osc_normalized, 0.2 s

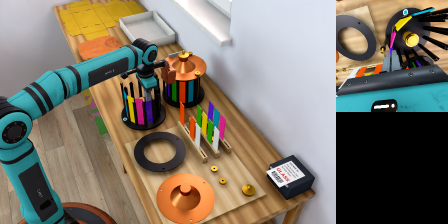R 589 141 165, 0 0 -100, 14 99 0, 2. Camera 84 -806 1072, 39 62 -68, 83 -56 -3

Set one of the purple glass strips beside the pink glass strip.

[0.002, 0.004, -0.020, 0.000, 0.000, 0.000, 1.00]
